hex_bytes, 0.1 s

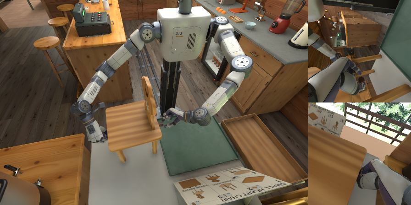R -257 733 368, 33 94 10, 28 0 -96, 0, tips 34 65 102, 21 42 63, 5 40 64, -10 38 59, -22 37 55. L 59 705 455, -73 63 -24, 31 0 -95, 12, tips 15 -28 124, 15 -66 126, 6 -44 74, -10 -40 66, -22 -39 59. Base. Camera 916, 0 76 65, 100 1 0

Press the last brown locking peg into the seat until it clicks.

8037FC806800800800FFF8008008008008008008008008008008008008008008008098097FB81A76980BED68017DF80080E820801800800800800800800800800800800800800
